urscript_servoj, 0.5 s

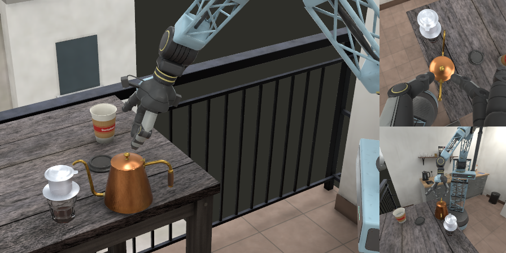R joints -16 34 -37 112 66 36 3, 753 -102 1210, 39 14 -91, 33 -94 0, 37, tips 0 -31 176, 30 121 160, 0 29 178, -30 121 160. Torso joints 738. Camera 316 1315 2062, 18 -86 -49, -98 -21 2
servoj([-0.2749, 0.5978, -0.6492, 1.9570, 1.1594, 0.6249, 0.0560])
rq_move(193)
set_thumb([0.000, -0.031, 0.176])
set_index([0.030, 0.121, 0.160])
set_middle([0.000, 0.029, 0.178])
set_ring([-0.030, 0.121, 0.160])
set_torso([0.738])

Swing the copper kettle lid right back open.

servoj([-0.2392, 0.6872, -0.5918, 1.9222, 1.2640, 0.5929, -0.0141])
rq_move(220)
set_thumb([0.000, -0.027, 0.176])
set_index([0.030, 0.124, 0.157])
set_middle([0.000, 0.025, 0.178])
set_ring([-0.030, 0.125, 0.157])
